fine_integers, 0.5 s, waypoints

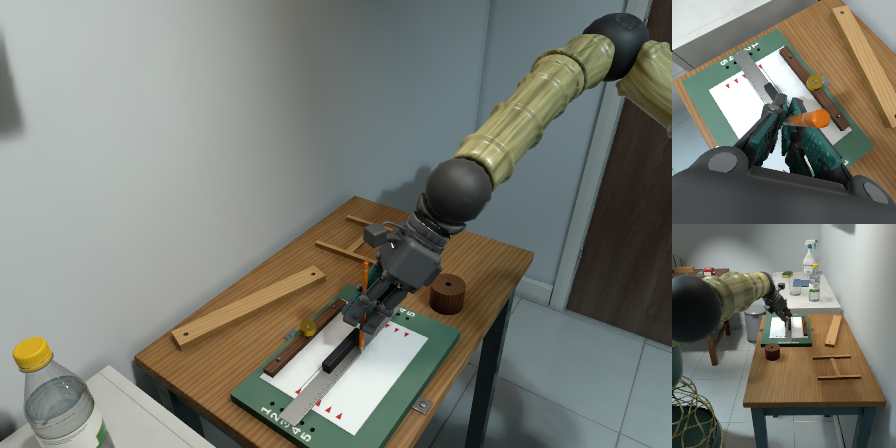R 642 210 870, 33 50 -80, 70 -70 -14, 6. Base. Camera 308 639 1375, 56 -63 -53, -76 -64 -4
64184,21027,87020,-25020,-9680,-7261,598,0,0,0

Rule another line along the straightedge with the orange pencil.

64853,13595,86704,-25123,-9721,-7260,3,-6,0,0
